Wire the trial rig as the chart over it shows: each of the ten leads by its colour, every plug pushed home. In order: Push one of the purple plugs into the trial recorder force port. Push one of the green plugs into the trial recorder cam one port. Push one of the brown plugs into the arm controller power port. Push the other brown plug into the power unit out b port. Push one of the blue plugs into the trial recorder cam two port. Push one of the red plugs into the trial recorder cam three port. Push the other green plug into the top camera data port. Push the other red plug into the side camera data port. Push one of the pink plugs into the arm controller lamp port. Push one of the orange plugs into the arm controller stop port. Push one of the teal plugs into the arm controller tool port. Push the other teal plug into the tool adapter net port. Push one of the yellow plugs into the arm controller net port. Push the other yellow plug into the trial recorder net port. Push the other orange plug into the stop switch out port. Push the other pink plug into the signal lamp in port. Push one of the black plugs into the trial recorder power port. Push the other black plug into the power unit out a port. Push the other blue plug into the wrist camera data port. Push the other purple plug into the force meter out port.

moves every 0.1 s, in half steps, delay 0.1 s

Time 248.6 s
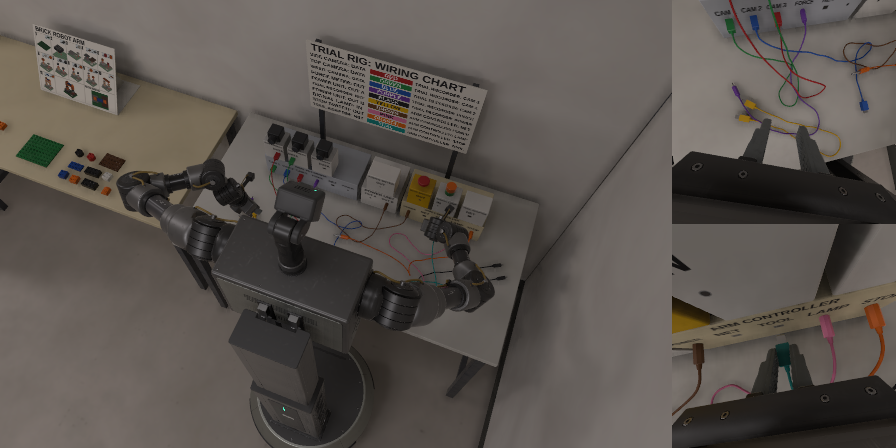C561 R590951488518587546593500464017e596874395 L421917491527593526570500428036e342845465

hold
hold
hold
R502500501
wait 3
R505498507
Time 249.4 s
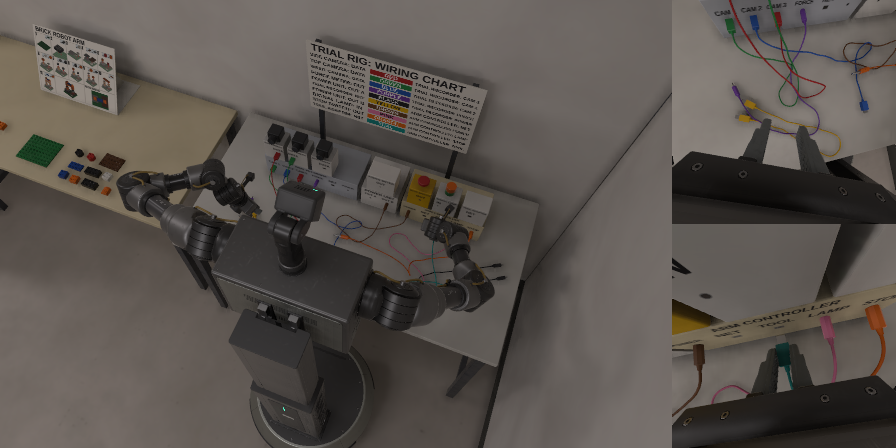C561 R590951489518587547593500464017e596874395 L421917491527593526570500428036e342845465

R508498514
R509498516
R506500515
R506500515
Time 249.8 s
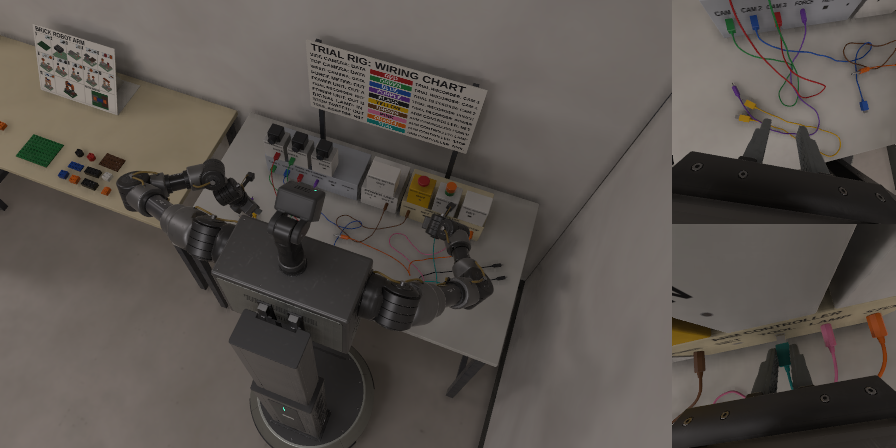C561 R591950492518587547593500464017e595874398 L421917491527593526570500428036e342845465

R506500515
R508500518
R508500518
R511500522
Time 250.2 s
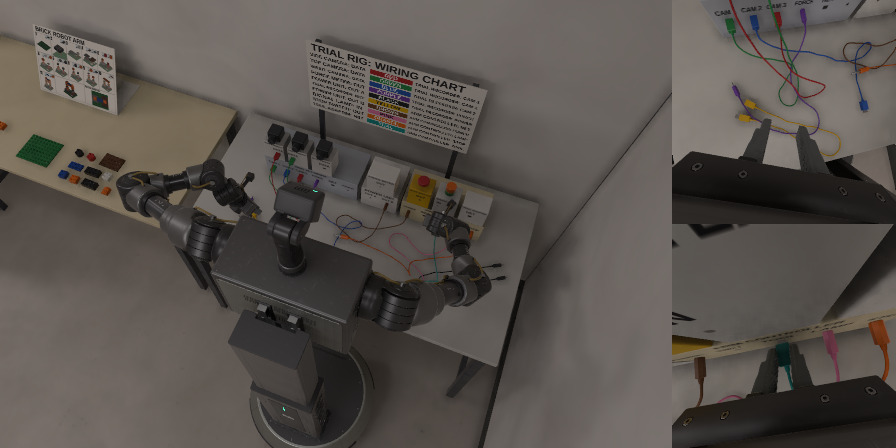C561 R592950493518587546593500464017e594873400 L421916491527593526570500428036e342845465

R512502525
hold
hold
hold
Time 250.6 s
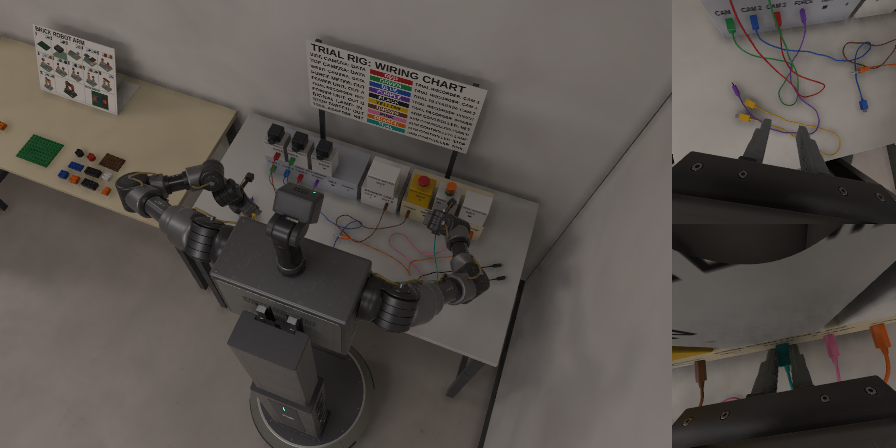C561 R592950494517587545593500464017e593873402 L421916491527593526570500428036e342845465

hold
R506500510e504494500
R503498504
R503498506
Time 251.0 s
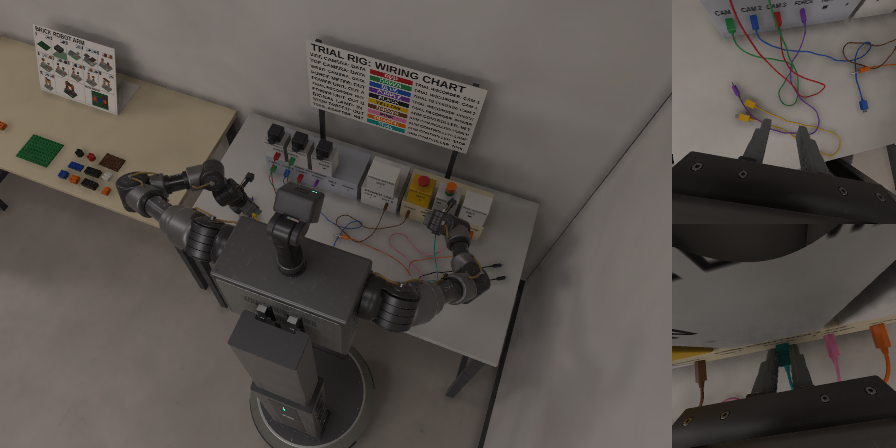C561 R592950494518587546593500464017e594872402 L421917491527593526570500428036e342845465

R505498512
R507498517
R509498521
R509498521
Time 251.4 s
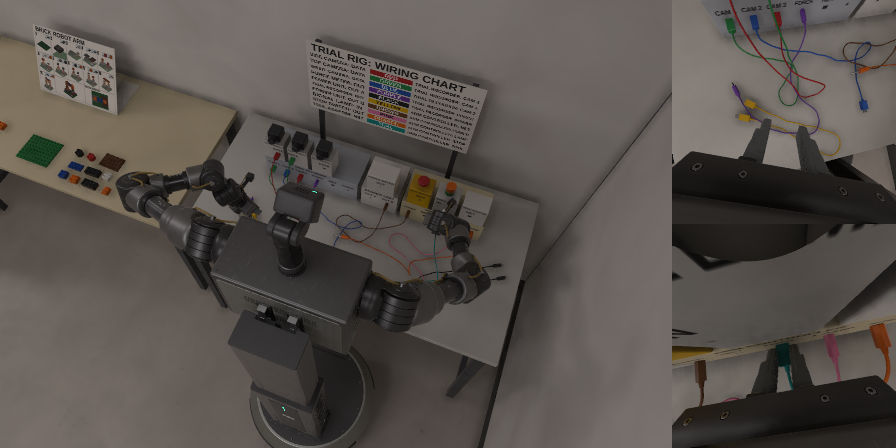C561 R592950494517587545593500464017e594872403 L421916491527593526570500428036e342845465

hold
hold
hold
R504498509
R499498497
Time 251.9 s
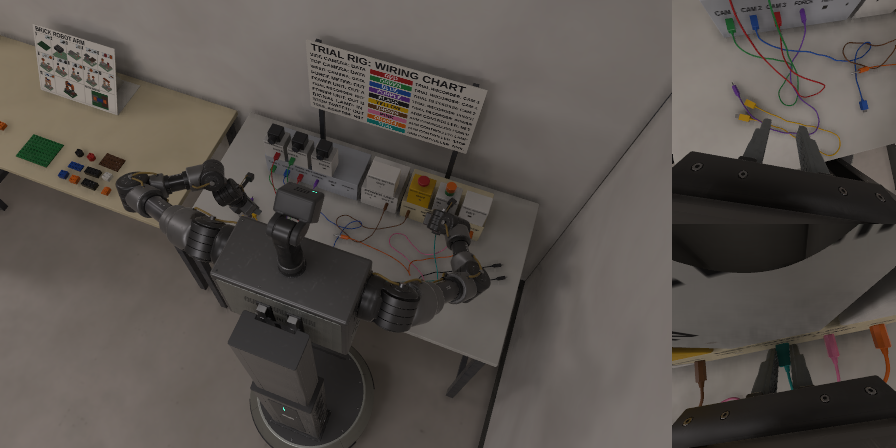C561 R592950494517588545593500464017e594872403 L421916491527593526570500428036e342845465

R498498495
hold
hold
R499498497500500500515
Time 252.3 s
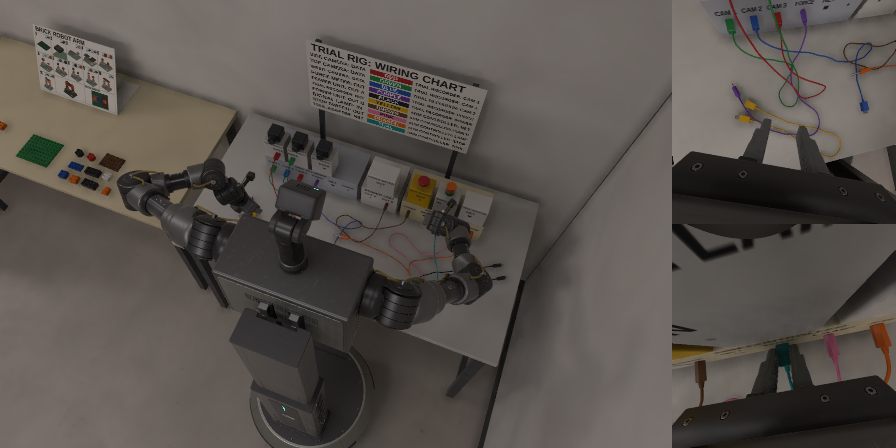C561 R592950494518587547593500464017e595873400 L421917492527593526570500428036e342845465

R500498496500500500513
hold
hold
R496498500
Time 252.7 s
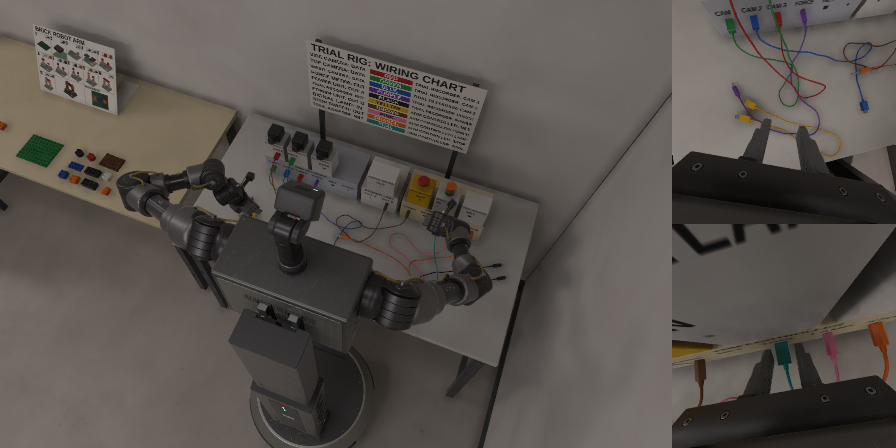C561 R592950493518587547593500463030e595873400 L421917491527593526570500428036e342845465

R489482487500498500500
R481464472500494500500
R476452457500482500500
R467452452500468500500
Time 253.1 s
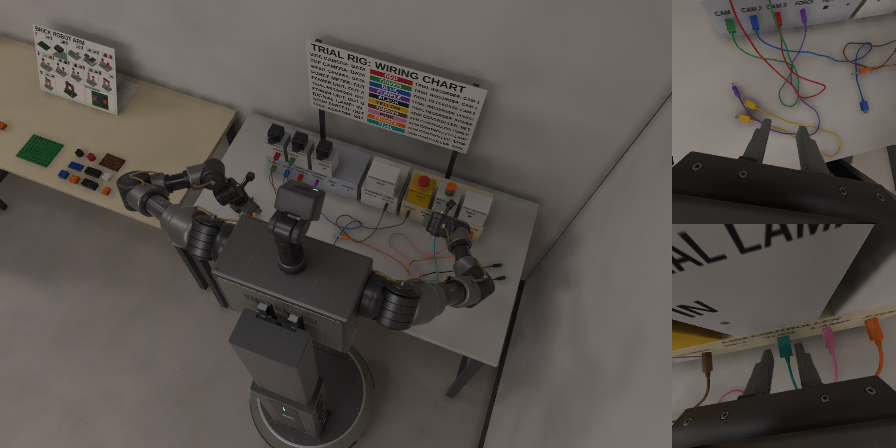C561 R590946491517587547594500465030e597872397 L421917492527593526570500428036e342845465

R464464453500460500500
R463476459500458500500
R463486464498458499500e527478476
R464490466500458500500
